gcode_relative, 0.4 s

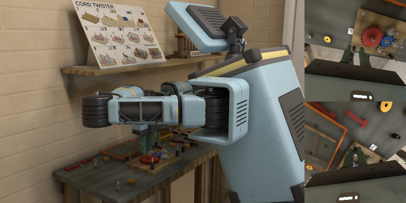R 487 -38 53, 0 0 -100, -71 -70 0, 14. L 396 141 98, 0 0 -100, 0 -100 0, 25. Base. Camera -363 1039 540, 61 -76 -21, -78 -63 -1

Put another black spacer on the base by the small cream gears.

T1 G91 G1 X0.0 Y-0.1 Z-14.1 A0.0 B0.0 C0.0 S0.0
